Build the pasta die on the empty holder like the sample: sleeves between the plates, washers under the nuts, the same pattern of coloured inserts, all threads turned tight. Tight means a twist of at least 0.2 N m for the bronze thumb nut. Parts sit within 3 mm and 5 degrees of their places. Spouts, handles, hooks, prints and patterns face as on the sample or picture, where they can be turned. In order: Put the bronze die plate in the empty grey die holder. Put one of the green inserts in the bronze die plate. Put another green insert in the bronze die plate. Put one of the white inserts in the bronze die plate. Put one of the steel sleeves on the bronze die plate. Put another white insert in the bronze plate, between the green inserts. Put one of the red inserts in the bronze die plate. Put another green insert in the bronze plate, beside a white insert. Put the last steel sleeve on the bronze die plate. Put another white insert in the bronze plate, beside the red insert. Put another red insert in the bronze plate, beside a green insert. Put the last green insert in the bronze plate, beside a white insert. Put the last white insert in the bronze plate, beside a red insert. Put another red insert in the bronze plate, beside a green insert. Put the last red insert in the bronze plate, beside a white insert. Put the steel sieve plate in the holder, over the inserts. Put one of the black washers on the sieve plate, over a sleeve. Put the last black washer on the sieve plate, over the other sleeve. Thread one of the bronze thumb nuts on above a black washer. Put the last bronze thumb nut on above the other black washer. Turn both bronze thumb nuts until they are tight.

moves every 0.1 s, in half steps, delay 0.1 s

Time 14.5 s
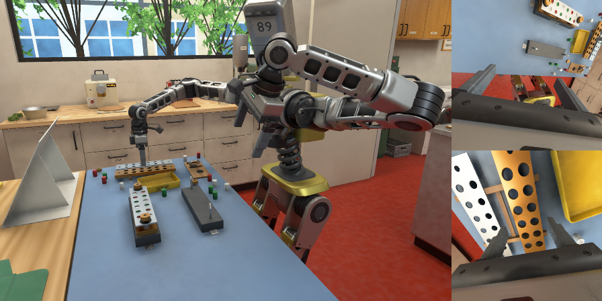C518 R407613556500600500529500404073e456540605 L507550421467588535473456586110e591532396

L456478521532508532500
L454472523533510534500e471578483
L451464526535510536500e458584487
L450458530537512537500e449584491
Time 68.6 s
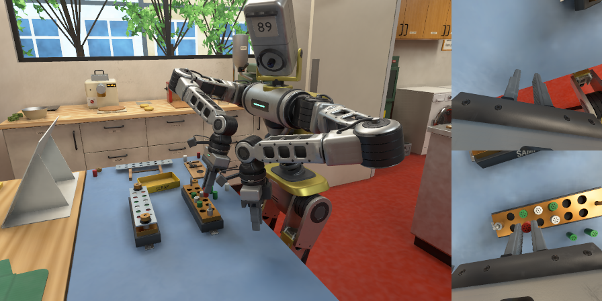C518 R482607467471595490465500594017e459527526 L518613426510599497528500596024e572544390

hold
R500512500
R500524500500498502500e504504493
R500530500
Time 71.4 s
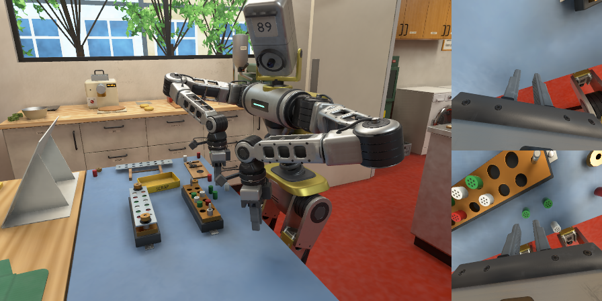C518 R490613498500600499487501599024e448531550 L518613426510599497528500596024e572544390

R494512499502500500506
R488528499
R486538499
R488542497
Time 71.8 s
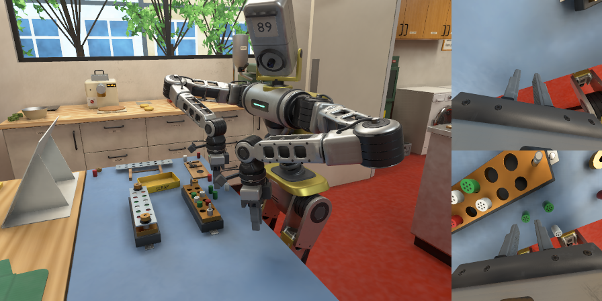C518 R487618498500600500487500599030e447534550 L518613426510599497528500596024e572544390

R494536499
R498524500
R500512500
hold
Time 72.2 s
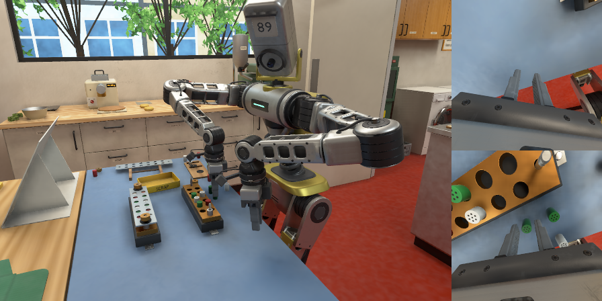C518 R487624498500600500487500599030e447538549 L518613426510599497528500596024e572544390

hold
hold
R500500500500500500480
hold
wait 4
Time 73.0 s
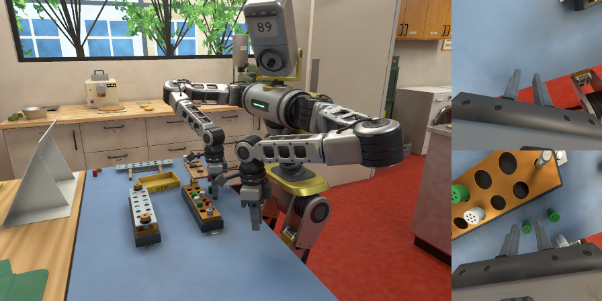C518 R487624498500600500487500599017e447538549 L518613426510599497528500596024e572544390

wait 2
R500496500500500500493
R500490500
R500478500
R500464500
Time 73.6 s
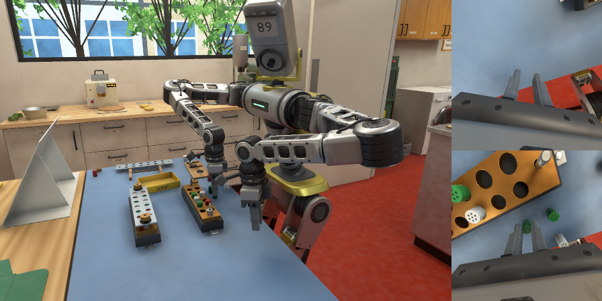C518 R487622498500600500487500599017e447537550 L518613426510599497528500596024e572544390

R493450496500498500500
R482440490500492500500e502458517
R467444480500484500500
R450460468500474500500
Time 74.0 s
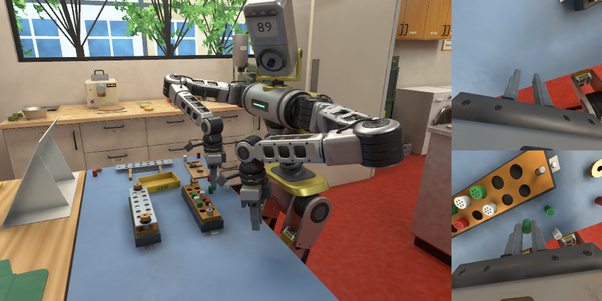C518 R484611496499600500483500598017e447529553 L518613426510599497528500596024e572544390

R446480467500472500500
R456496476500478500500
R477502485500488500500
R491502494
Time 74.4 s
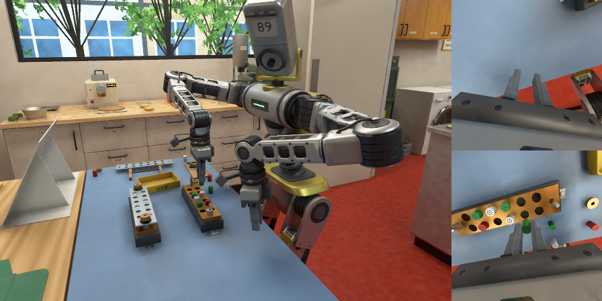C518 R474607490500600500466500594017e447530553 L518613426510599497528500596024e572544390

hold
hold
hold
R500512500
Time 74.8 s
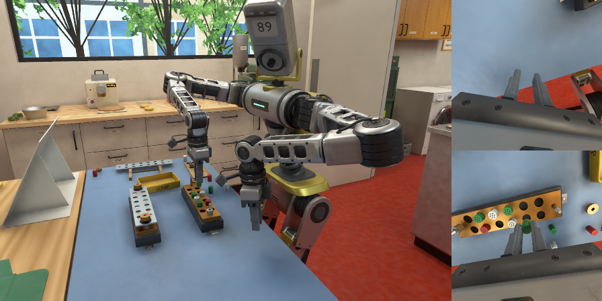C518 R473607490500600500465500594017e447530553 L518613426510599497528500596024e572544390

R502526500
R502532500
R500532500
R500528500
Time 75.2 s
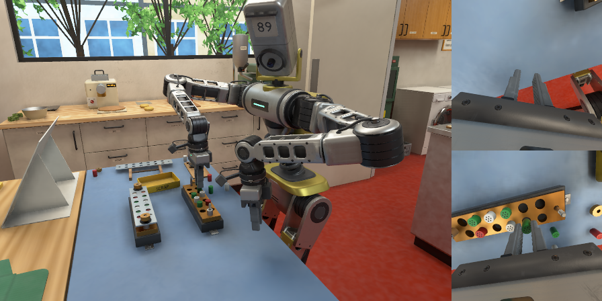C518 R473614490500600500465500594017e447533552 L518613426510599497528500596024e572544390

R500522500
R500514500
hold
hold
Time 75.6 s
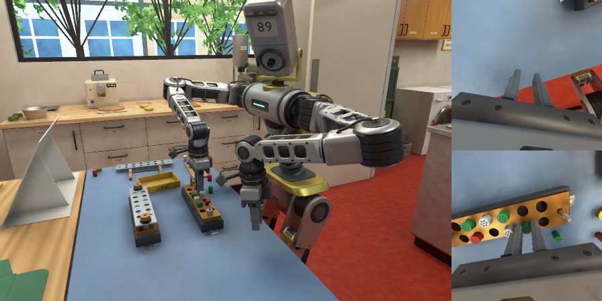C518 R473617490500600500465500594017e447535551 L518613426510599497528500596024e572544390

R500500500498500500510 L489496512500500500506
R500498500498500500507 L479490528
R500490500 L468490544
R500478500 L461492557e414486501
